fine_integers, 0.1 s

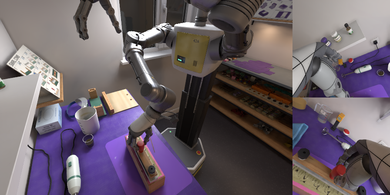R 671 171 181, 2 -1 -100, 97 -26 2, 22, tips 15 31 134, 25 71 135, 6 69 135, -11 46 60. L 676 -3 606, 0 0 -100, -100 0 0, 104, tips 9 10 133, 25 -112 135, 6 -113 135, -11 -113 131. Base. Camera 893 461 687, -54 -61 -58, -74 67 -1
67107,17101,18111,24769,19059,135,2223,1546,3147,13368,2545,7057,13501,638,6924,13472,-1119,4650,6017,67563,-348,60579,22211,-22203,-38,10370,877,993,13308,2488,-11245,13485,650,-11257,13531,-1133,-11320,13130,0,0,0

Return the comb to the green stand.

67328,17553,19382,24765,19050,200,689,946,6249,12167,2257,5081,12737,612,5776,12998,-1114,4566,6078,67515,-278,60602,22214,-22218,-37,10370,877,994,13308,2488,-11245,13485,650,-11257,13531,-1133,-11320,13130,2,3,1
